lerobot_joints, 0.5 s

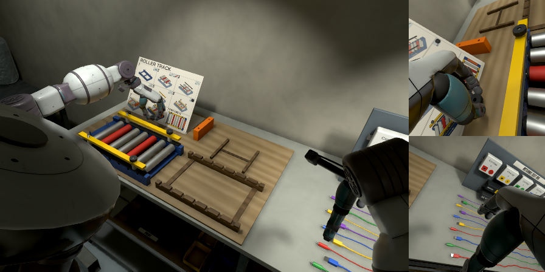R joints 104 59 -45 126 -111 102 -126, 636 -257 319, 0 0 -100, 100 0 0, 119, tips 21 -14 152, 30 130 154, 6 130 155. L joints 93 74 -59 70 109 -68 -50, 743 655 95, -1 0 -100, -78 63 0, 19, tips 22 -40 153, 30 -79 154, 5 -79 154. Torso joints 413. Base. Camera 128 -288 795, 59 55 -59, 72 -70 6
{"right_j1.pos": 104.5, "right_j2.pos": 59.4, "right_j3.pos": -45.0, "right_j4.pos": 125.7, "right_j5.pos": -110.7, "right_j6.pos": 101.6, "right_j7.pos": -125.8, "right_grip.pos": 100, "right_thumb_x.pos": 21.3, "right_thumb_y.pos": -13.6, "right_thumb_z.pos": 151.9, "right_index_x.pos": 29.9, "right_index_y.pos": 129.6, "right_index_z.pos": 153.6, "right_middle_x.pos": 5.8, "right_middle_y.pos": 130.2, "right_middle_z.pos": 154.5, "left_j1.pos": 93.0, "left_j2.pos": 73.7, "left_j3.pos": -58.7, "left_j4.pos": 69.8, "left_j5.pos": 108.6, "left_j6.pos": -68.0, "left_j7.pos": -49.7, "left_grip.pos": 16, "left_thumb_x.pos": 22.4, "left_thumb_y.pos": -40.4, "left_thumb_z.pos": 152.6, "left_index_x.pos": 30.2, "left_index_y.pos": -79.1, "left_index_z.pos": 154.1, "left_middle_x.pos": 5.3, "left_middle_y.pos": -79.4, "left_middle_z.pos": 154.4, "t1.pos": 413.1, "forward.pos": 0.0, "left.pos": 0.0, "turn_left.pos": 0.0}

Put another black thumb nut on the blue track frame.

{"right_j1.pos": 104.5, "right_j2.pos": 59.5, "right_j3.pos": -44.9, "right_j4.pos": 125.8, "right_j5.pos": -110.7, "right_j6.pos": 101.6, "right_j7.pos": -125.8, "right_grip.pos": 100, "right_thumb_x.pos": 21.2, "right_thumb_y.pos": -13.5, "right_thumb_z.pos": 151.9, "right_index_x.pos": 30.0, "right_index_y.pos": 129.5, "right_index_z.pos": 153.6, "right_middle_x.pos": 5.7, "right_middle_y.pos": 130.2, "right_middle_z.pos": 154.5, "left_j1.pos": 91.1, "left_j2.pos": 85.8, "left_j3.pos": -57.1, "left_j4.pos": 78.5, "left_j5.pos": 105.4, "left_j6.pos": -62.1, "left_j7.pos": -31.1, "left_grip.pos": 3, "left_thumb_x.pos": 23.3, "left_thumb_y.pos": -62.2, "left_thumb_z.pos": 145.6, "left_index_x.pos": 29.1, "left_index_y.pos": -65.5, "left_index_z.pos": 150.0, "left_middle_x.pos": 6.0, "left_middle_y.pos": -70.9, "left_middle_z.pos": 151.3, "t1.pos": 413.0, "forward.pos": -0.2, "left.pos": 0.0, "turn_left.pos": 0.0}
